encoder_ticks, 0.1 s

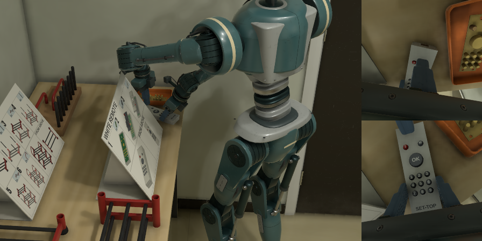R joints 46 -5 -96 72 19 -65 73, 409 144 23, 47 19 -86, 38 -93 0, 51. L joints 70 29 -102 69 87 -67 64, 495 180 55, -11 -5 -99, 38 -92 0, 0. Torso joints 481. Base. Camera -1093 1237 1272, 65 -51 -57, -61 -79 0
2577,1990,953,2872,2262,1304,2873,51,2843,2377,891,2831,3041,1285,2772,0,481,0,0,2048

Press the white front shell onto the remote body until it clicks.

2581,1993,959,2880,2270,1296,2868,41,2865,2395,901,2866,3045,1260,2785,1,482,0,0,2048
